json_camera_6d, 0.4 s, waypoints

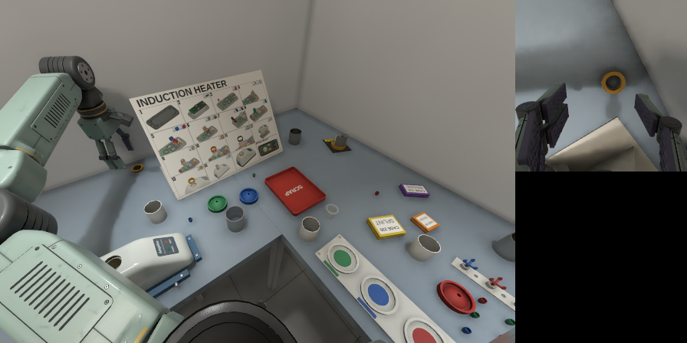R -424 -51 612, 0 69 72, -3 -72 69, 78. Base. Camera 467, 0 -73 -68
{"arm": {"position": [-0.424, -0.051, 0.612], "rotation": [-1.000, 0.018, -0.019, -0.026, -0.723, 0.691], "gripper": 0.078}, "base": [0.000, 0.000, 0.000]}

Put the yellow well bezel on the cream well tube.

{"arm": {"position": [-0.424, -0.046, 0.619], "rotation": [-1.000, 0.019, -0.019, -0.027, -0.722, 0.692], "gripper": 0.078}, "base": [0.000, 0.000, 0.000]}
